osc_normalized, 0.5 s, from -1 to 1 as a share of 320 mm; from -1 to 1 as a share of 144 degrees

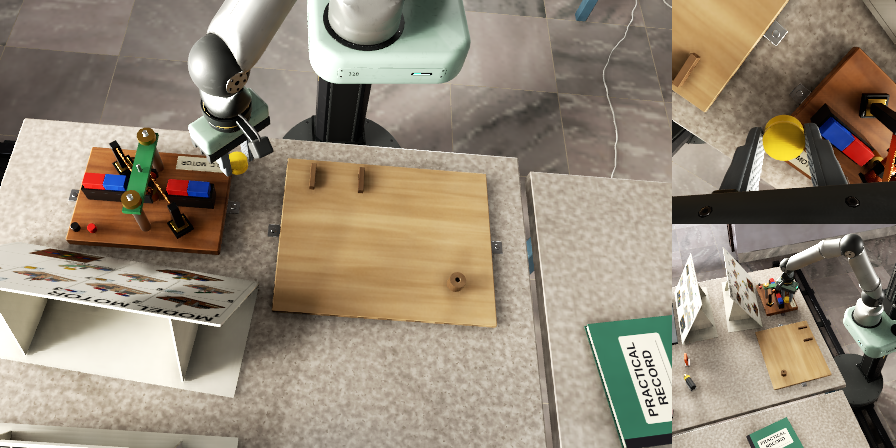R 411 -241 130, 0 0 -100, 63 -78 0, 33. Base. Camera 911 -157 923, -43 8 -90, 5 100 6

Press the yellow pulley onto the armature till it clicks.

[-0.004, -0.410, 0.092, 0.000, 0.000, 0.000, 0.58, 0.000, 0.000, 0.000]
